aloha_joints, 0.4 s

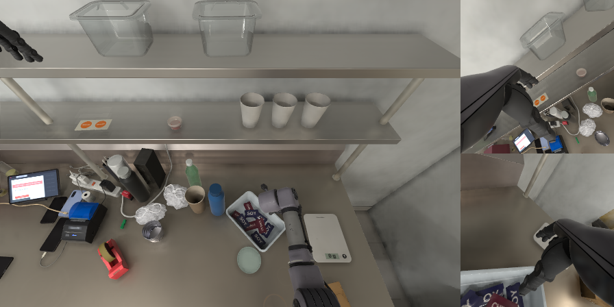R joints 26 -3 64 141 82 -97, 570 -243 134, 3 1 -100, 21 -98 0, 96, tips 15 -12 123, 26 105 124, 5 106 125, -16 106 122, -40 102 103. L joints -22 147 64 -20 54 163, 592 425 787, 0 0 -100, -100 0 0, 96, tips 15 12 123, 26 -105 124, 5 -106 125, -16 -106 122, -40 -102 103. Torso joints 717. Base. Head 0 52. Camera 236 0 974, 62 0 -78, 0 -100 0
[-0.383, 2.560, 1.121, -0.352, 0.945, 2.841, 1.00, 0.015, 0.012, 0.123, 0.026, -0.105, 0.124, 0.005, -0.106, 0.125, -0.016, -0.106, 0.122, -0.040, -0.102, 0.103, 0.460, -0.054, 1.113, 2.459, 1.437, -1.700, 1.00, 0.015, -0.012, 0.123, 0.026, 0.105, 0.124, 0.005, 0.106, 0.125, -0.016, 0.106, 0.122, -0.040, 0.102, 0.103, 0.717, 0.000, 0.000, 0.000, 0.000, 0.900]

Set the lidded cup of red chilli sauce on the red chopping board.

[-0.384, 2.560, 1.121, -0.352, 0.945, 2.841, 0.77, 0.015, 0.012, 0.123, 0.026, -0.105, 0.124, 0.005, -0.046, 0.090, -0.011, -0.047, 0.094, -0.030, -0.053, 0.099, 0.460, -0.054, 1.113, 2.459, 1.437, -1.700, 1.00, 0.015, -0.012, 0.123, 0.026, 0.105, 0.124, 0.005, 0.106, 0.125, -0.016, 0.106, 0.122, -0.040, 0.102, 0.103, 0.717, 0.000, 0.000, 0.000, 0.000, 0.900]
